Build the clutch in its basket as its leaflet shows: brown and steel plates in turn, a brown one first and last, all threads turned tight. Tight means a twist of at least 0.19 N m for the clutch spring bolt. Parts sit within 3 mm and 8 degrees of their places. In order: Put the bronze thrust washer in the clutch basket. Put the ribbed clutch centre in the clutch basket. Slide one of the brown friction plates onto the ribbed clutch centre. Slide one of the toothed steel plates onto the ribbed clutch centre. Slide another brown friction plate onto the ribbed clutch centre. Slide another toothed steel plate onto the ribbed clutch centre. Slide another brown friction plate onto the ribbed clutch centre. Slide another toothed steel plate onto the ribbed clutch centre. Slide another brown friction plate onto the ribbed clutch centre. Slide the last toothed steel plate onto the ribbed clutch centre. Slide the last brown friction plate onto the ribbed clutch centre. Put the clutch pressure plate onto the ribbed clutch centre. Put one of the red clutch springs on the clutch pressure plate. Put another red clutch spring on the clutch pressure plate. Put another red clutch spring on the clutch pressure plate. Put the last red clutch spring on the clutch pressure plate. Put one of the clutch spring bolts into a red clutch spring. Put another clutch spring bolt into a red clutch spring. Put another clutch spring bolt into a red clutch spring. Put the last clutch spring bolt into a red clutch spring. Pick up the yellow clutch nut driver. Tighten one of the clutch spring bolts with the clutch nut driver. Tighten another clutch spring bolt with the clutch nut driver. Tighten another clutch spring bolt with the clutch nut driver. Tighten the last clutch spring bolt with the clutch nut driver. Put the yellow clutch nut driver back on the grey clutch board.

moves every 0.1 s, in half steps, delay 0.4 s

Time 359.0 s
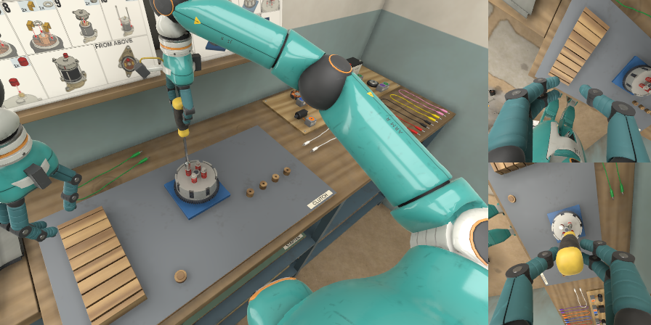C546 R470594377500600500459500591027t500478646i512523647m488519647e539557357 L431600310500600501539499592030t500524645i512477647m488477647e412568242

R499500502500596500500m500493498
R499500502502608501500
R497500501502610501500t500510497i500490498
R497498501500610500500t500510496i500490497
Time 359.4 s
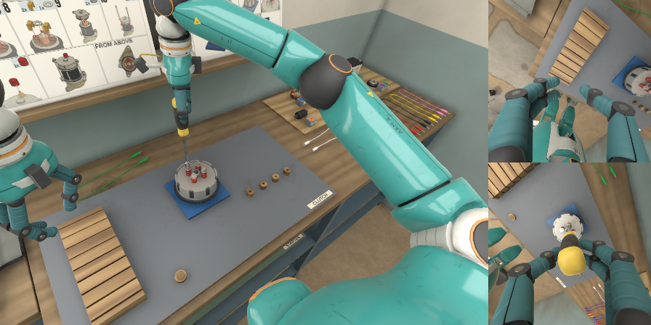C546 R470594377500600500487500599022t500481645i512522646m488518646e539557357 L431600310500600501539499592030t500524645i512477647m488477647e412568242

R499498502500614500500
R499500502503612499500
R499500502503612499500
R500498500500612500500
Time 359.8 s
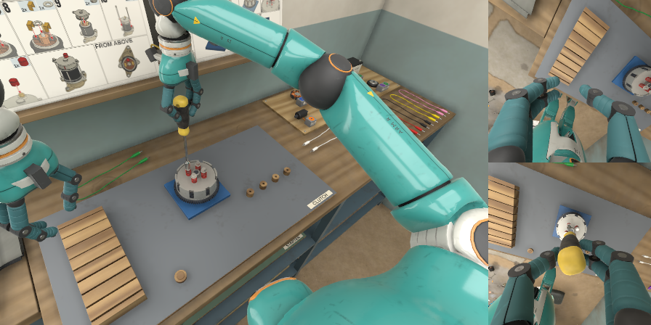C546 R470594377500600500559500581022t500481645i512522647m488518646e538557356 L431600310500600501539499592030t500524645i512477647m488477647e412568242

R501498503500612500500
R501498503502612501500
R502498501502612501500
R502498501502612501500e504490500
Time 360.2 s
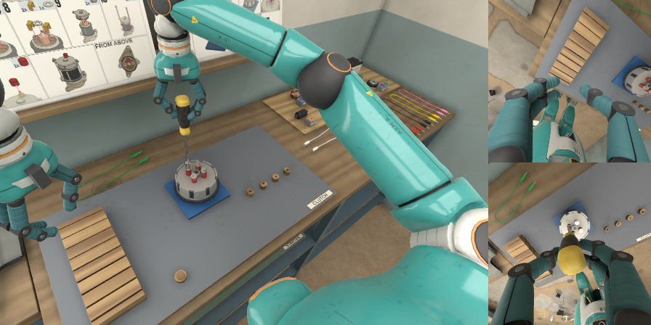C546 R469594378501600500600499510022t500481645i512522647m488518646e538556356 L431600310500600501539499592030t500524645i512477647m488477647e412568242

R502498501500606500500
R502498501500582500500
R502498501500554500500
R500498500500540500500
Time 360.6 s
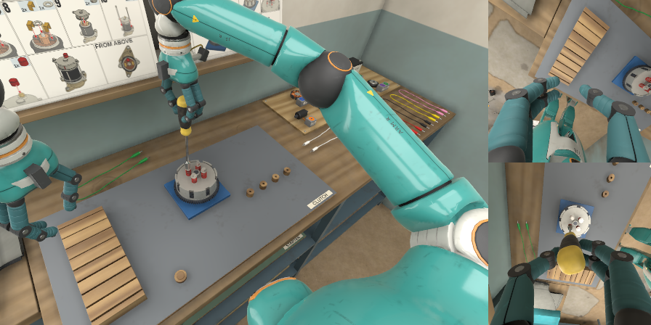C546 R470594378500600500574500433022t500481645i512522647m488518646e538555356 L431600310500600501539499592030t500524645i512477647m488477647e412568242

R500498500500536500500
R500498500503536499500
R502498501503542499500
R503498499500568500500
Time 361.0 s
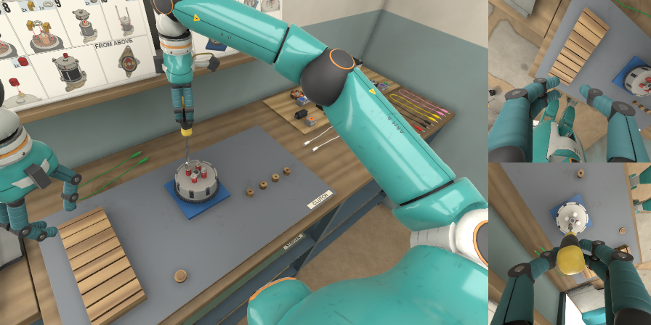C546 R470594378500600499521499402022t500481645i512522647m488518646e539554356 L431600310500600501539499592030t500524645i512477647m488477647e412568242

R503498499500596500500
R503498499502608501500
R503498499502612501500
R501498498500612500500
